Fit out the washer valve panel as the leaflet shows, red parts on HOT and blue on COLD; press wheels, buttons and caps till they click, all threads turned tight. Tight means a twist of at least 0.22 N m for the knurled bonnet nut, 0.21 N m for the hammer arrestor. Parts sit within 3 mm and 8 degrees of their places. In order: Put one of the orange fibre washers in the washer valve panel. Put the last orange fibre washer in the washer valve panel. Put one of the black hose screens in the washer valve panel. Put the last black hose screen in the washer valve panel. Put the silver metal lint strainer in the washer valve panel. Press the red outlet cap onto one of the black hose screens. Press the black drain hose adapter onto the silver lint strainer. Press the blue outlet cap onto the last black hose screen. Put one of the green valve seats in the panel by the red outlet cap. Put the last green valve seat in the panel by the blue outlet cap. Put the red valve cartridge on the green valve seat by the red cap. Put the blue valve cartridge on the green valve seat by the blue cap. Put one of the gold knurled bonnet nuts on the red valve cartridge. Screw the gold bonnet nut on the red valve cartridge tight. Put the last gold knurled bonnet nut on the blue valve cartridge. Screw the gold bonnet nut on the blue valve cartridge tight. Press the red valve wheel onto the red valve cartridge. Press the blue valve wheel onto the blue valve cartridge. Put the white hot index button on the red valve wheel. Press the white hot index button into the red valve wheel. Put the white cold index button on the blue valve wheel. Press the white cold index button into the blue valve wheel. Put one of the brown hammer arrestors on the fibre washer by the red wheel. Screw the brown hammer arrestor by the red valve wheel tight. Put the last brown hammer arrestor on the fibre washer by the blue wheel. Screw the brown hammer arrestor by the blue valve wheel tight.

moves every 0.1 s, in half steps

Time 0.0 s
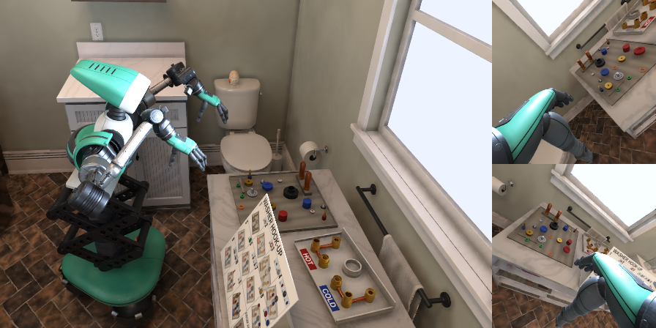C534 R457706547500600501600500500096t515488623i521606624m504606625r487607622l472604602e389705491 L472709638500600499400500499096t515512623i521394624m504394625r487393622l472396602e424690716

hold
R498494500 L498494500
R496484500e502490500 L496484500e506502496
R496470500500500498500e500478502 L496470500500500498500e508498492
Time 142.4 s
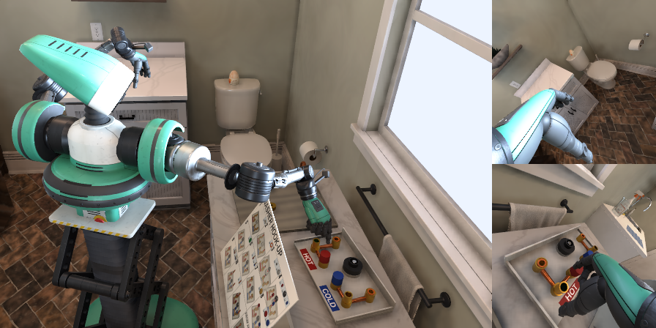C534 R577747509499600500558500418061t514496625i518600626m505543588r490540566l478539560e516664467 L401664631500600499480499402096t515512623i521394624m504394625r487393622l472396602e325661596

hold
Ri498503499m501500491
hold
R498496502t500502501i499497501
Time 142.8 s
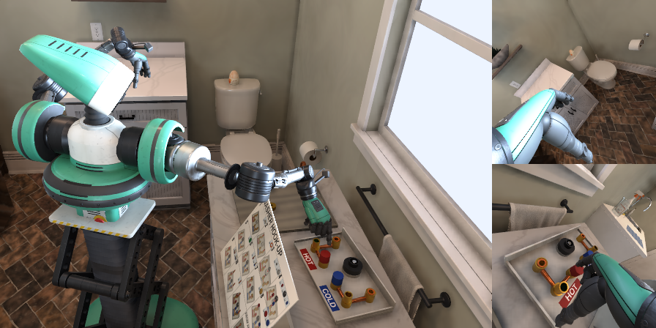C534 R576747509499600500558500418072t515488623i515605624m506544575r490540566l478539560e516664467 L401664631500600499480499402096t515512623i521394624m504394625r487393622l472396602e325661596

R496476504500496500500t500508501i500491501
R492452508500492500500t500513501i500489501e487498477
R477436523500476500500t500513501i500488500e481496469
R462430538500460498500t500510501i500488500e476490463
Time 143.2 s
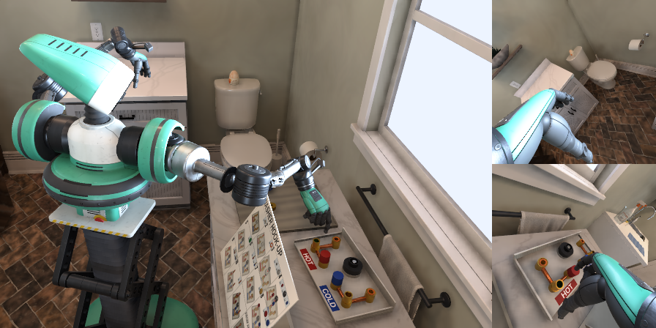C534 R573736512500600500568500427051t515501627i515591625m506544575r490540566l478539560e513663462 L401664631500600499480499402096t515512623i521394624m504394625r487393622l472396602e325661596

R445434555500448500500i500487500
R434442571500442500500t500503498i500487500
R432456579500440500500t500507499i500488500
R434472581500438500500t500509499i500488500
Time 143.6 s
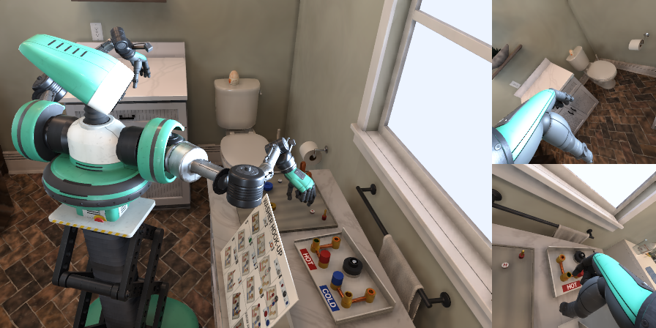C534 R559724528501600500593499462037t515508624i515576625m506544575r490540566l478539560e509660457 L401664631500600499480499402096t515512623i521394624m504394625r487393622l472396602e325661596

R438482581500438502500t500511500i500493500
R438488581502438502500t500511500i500495500e504506504
R440494579502438500500t500511500i500497500e506508508
R440498579502438500500t500510500e509504512
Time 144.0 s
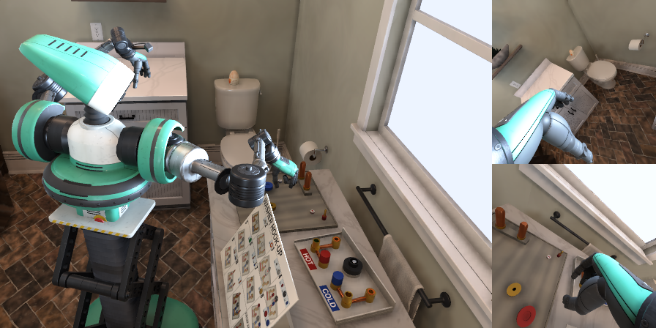C534 R546722546501600499600499509021t515521624i515569625m506543574r490540566l478539560e510661459 L401664631500600499480499402096t515512623i521394624m504394625r487393622l472396602e325661596

R440504579500438502500t500502499i500495499m500500499r500500499l500500499e515502521
R442508577500438502500t499500500i500499500m499500500r500500499l501500500e517502525
R444514577502438500500t500499500r500501500e517504525
R444516577502438500500t500505500i500497500m500500499r500500499l500501500
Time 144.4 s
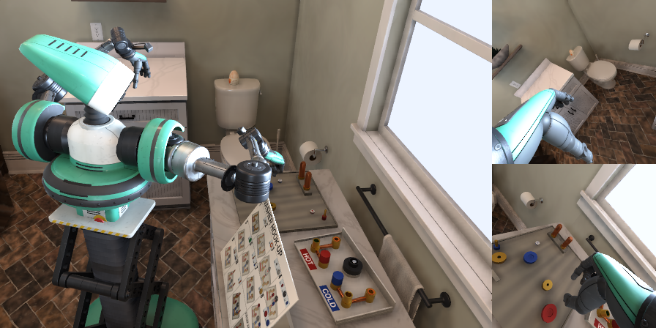C534 R533724563501600499584499554018t515522624i516567625m506543574r490540566l479539560e514661464 L401664631500600499480499402096t515512623i521394624m504394625r487393622l472396602e325661596

R444518577502440500500t500501500i499501500m501500500r500500501
R444522577502440502500t500502500i500499500
R444528577502438502500t500501500i500502500m500500501
R442534577502438500500i500501500l501499500
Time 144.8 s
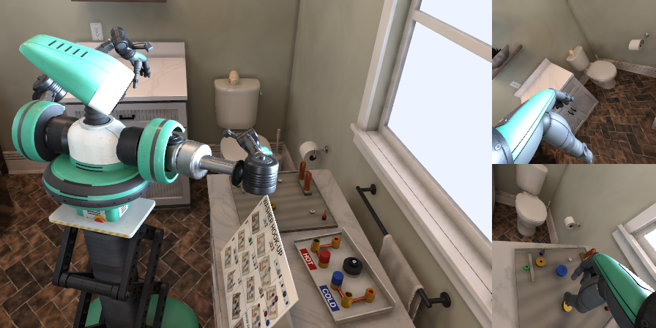C534 R520730580501600500551500586015t515525624i516567625m507543574r490540566l478540559e519663474 L401664631500600499480499402096t515512623i521394624m504394625r487393622l472396602e325661596

R442544575500438500500
R444556573500440500500
R451568568502442502500
R457578558502444502500
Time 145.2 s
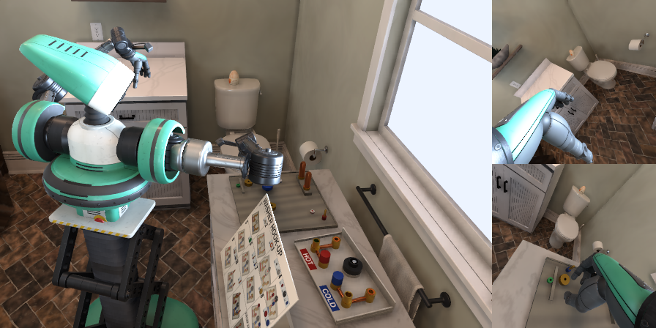C534 R509743596500600500508500600015t515526624i515568625m506543574r490540567l479539559e524667490 L401664631500600499480499402096t515512623i521394624m504394625r487393622l472396602e325661596

R470580543502452500500
R481576527502464500500
R491562512500480500500
R498546504500492500500e499508526
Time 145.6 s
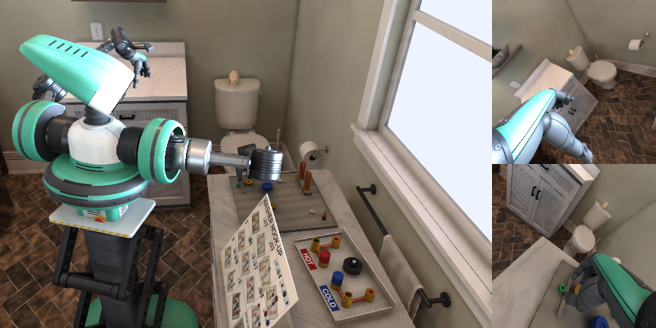C534 R505758601501600500484500599015t515526624i515568625m506543574r490540567l479539559e524673502 L401664631500600499480499402096t515512623i521394624m504394625r487393622l472396602e325661596

R500526500
hold
hold
hold
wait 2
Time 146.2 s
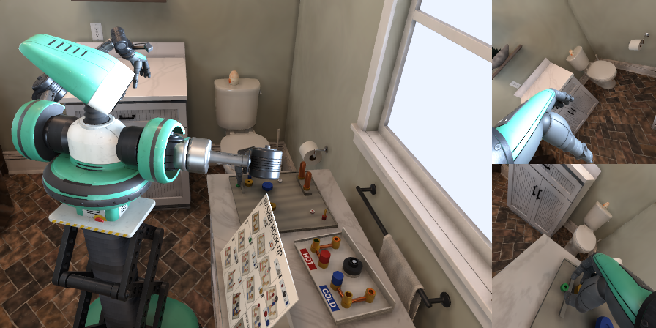C534 R505760601501600500484500599015t515526624i515568625m506543574r490540567l479539559e524673504 L401664631500600499480499402096t515512623i521394624m504394625r487393622l472396602e325661596

R500512500
R500524500t500502500i500498500
R500528500t500503500i500497500r500500499
R500522500t500507499i500493499m500500497r500500497l500501498
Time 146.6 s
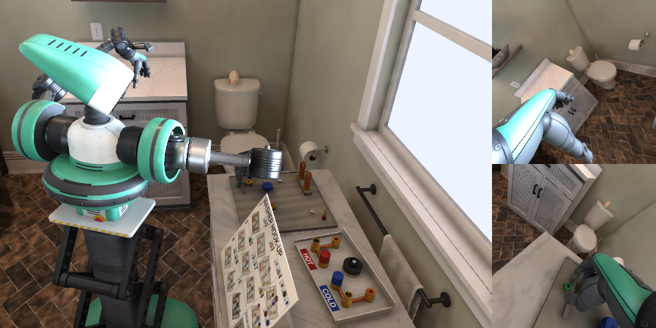C534 R505764601501600500484500599013t515527624i515566625m506543574r490540566l479539559e524674505 L401664631500600499480499402096t515512623i521394624m504394625r487393622l472396602e325661596

R500512500t499500500i499500500m500501500r500500499l500501500
Rt500504499i500496499m500500499
Rt500498501i500502501m500500502r500500501l500500501
Rt500500501i500499501r500500501
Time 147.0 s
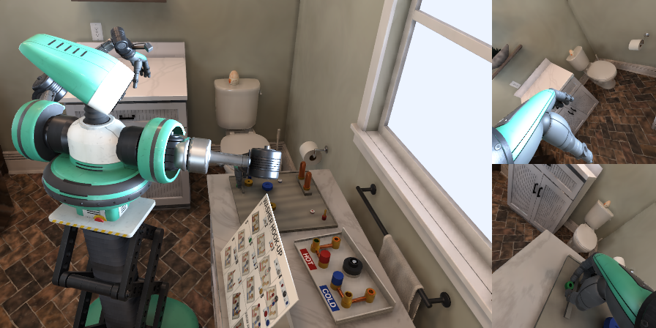C534 R505766601501600500484500599009t515530624i515564625m506543574r490540565l479540559e524675506 L401664631500600499480499402096t515512623i521394624m504394625r487393622l472396602e325661596

Rt500502501i500497501
Rt500505500i500494500
Rt500506500i501493500
Rt500503500
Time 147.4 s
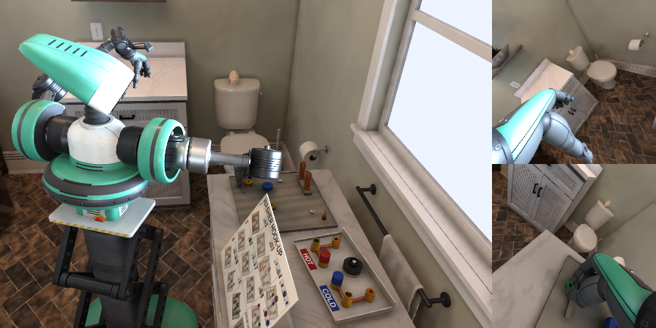C534 R505766601501600500484500599005t515532625i516560627m506543574r490540566l479539559e524675506 L401664631500600499480499402096t515512623i521394624m504394625r487393622l472396602e325661596

Rt500505498i501494498m500500499
Rt501509497i501490496m500500497r500500498l500500498
Rt502513496i502488495r500500497
Rm500500497l501500497
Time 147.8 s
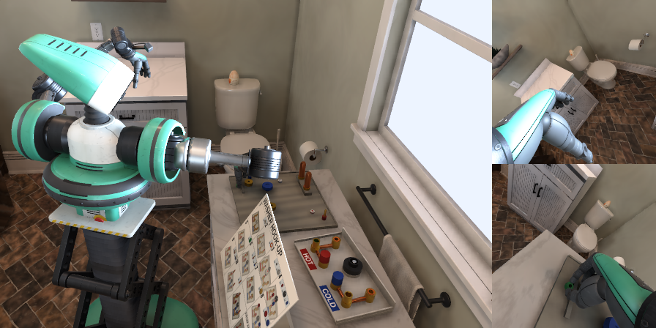C534 R505766601501600500484500599003t515533625i516558625m507544572r490540564l479540557e524675506 L401664631500600499480499402096t515512623i521394624m504394625r487393622l472396602e325661596

Rt502514496m500500497r500500497
Rt502513496m500500497r500500497l501501498
Rm500500497l500500498
Rm500500497r500500497l500500498
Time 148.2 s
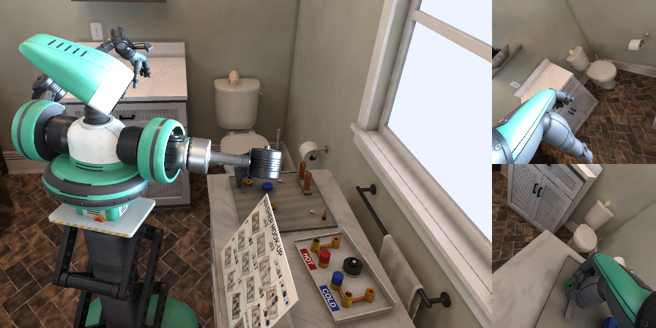C534 R505765601501600500484500599003t515533624i516558625m507544568r490540561l479540555e524675506 L401664631500600499480499402096t515512623i521394624m504394625r487393622l472396602e325661596

R500496498
R504476492m500500497r500501497l500501498
R511456481500506500500
R526440459500520500500t501508498m500500497l500501498
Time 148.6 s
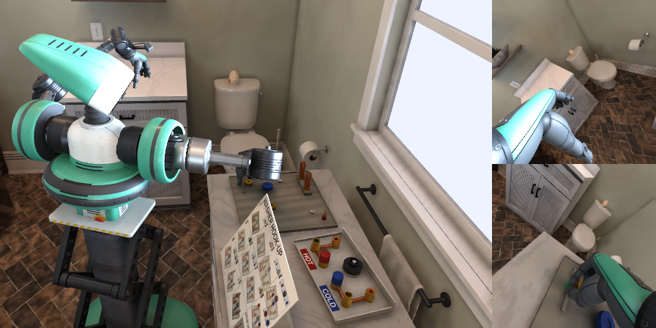C534 R506759598501600500488500599000t515537623i517554624m507544565r491541558l479541553e524673502 L401664632500600499480499402096t515512623i521394624m504394625r487393622l472396602e325661596

R537432438500534500500i501493498m500501498r499501498
R548436418500546500500t501509497m500501498
R554442411500552500500i501493498r499501499l500501499e479468397
R559452407500554502500e469470400
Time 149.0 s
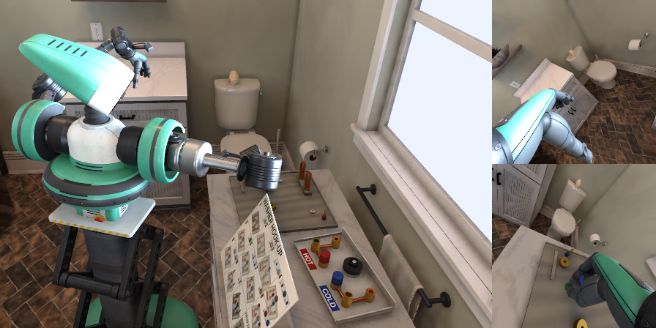C534 R518745580501600501523499597000t514537624i517554624m507545563r490541556l478542551e522665481 L401664631500600499480499402096t515512623i521394624m504394625r487393622l472396602e325661596

R561458407500556502500t502510497i501492497r500502499e461476404
R563464403498558500500e456476414
R563466403498560500500e452482422
R565466403498562500500e451484430
